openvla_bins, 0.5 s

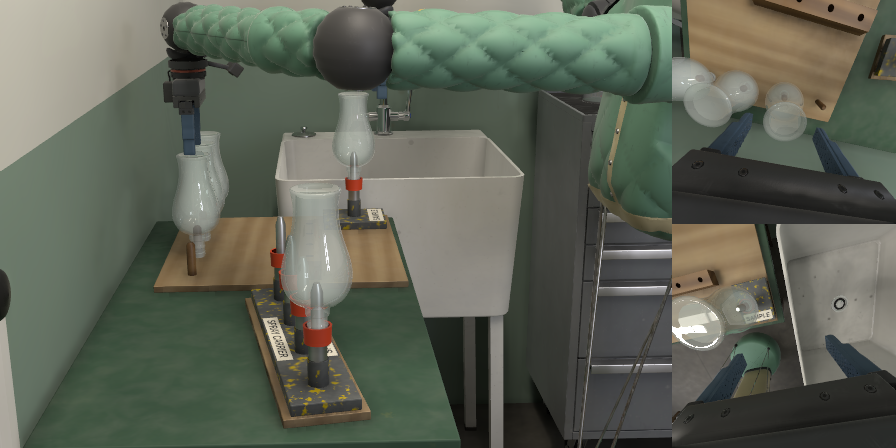R 92 -287 2012, 1 96 27, -5 -27 96, 110. L -263 -148 1728, 1 96 27, 4 27 -96, 84. Base. Camera 553, -1 -96 -27

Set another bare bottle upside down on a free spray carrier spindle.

128 128 128 128 128 128 255 129 139 130 128 128 128 186 128 128 128
